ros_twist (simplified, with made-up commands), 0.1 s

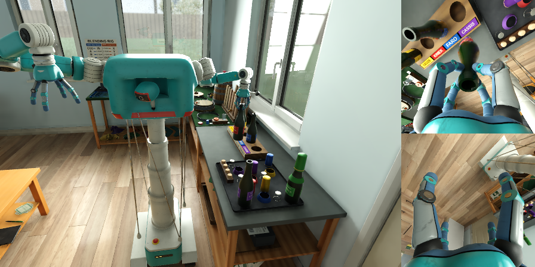R 366 -316 549, 0 0 -100, 0 100 0, 126, tips 0 -73 123, 72 0 123, 0 72 123, -72 0 123. L -89 537 337, -1 -1 -100, 99 16 -1, 23, tips 0 19 121, 18 0 121, 0 -17 121, -18 0 121. Base. Camera 1176 82 793, -89 14 -44, 14 99 2

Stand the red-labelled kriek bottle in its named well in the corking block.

right_twist: {linear: {x: 0.000, y: 0.000, z: 0.000}, angular: {x: 0.00, y: 0.00, z: 0.00}}
right_gripper: {position: 0.126}
right_thumb: {thumb_x: 0.000, thumb_y: 0.000, thumb_z: 0.000}
right_index: {index_x: 0.000, index_y: 0.000, index_z: 0.000}
right_middle: {middle_x: 0.000, middle_y: 0.000, middle_z: 0.000}
right_ring: {ring_x: 0.000, ring_y: 0.000, ring_z: 0.000}
left_twist: {linear: {x: -0.234, y: 0.033, z: -0.045}, angular: {x: 0.00, y: -0.02, z: -0.14}}
left_gripper: {position: 0.008}
left_thumb: {thumb_x: 0.000, thumb_y: 0.000, thumb_z: 0.000}
left_index: {index_x: 0.000, index_y: 0.000, index_z: 0.000}
left_middle: {middle_x: 0.000, middle_y: 0.000, middle_z: 0.000}
left_ring: {ring_x: 0.000, ring_y: 0.000, ring_z: 0.000}
cmd_vel: {linear: {x: 0.000, y: 0.000}, angular: {z: 0.00}}
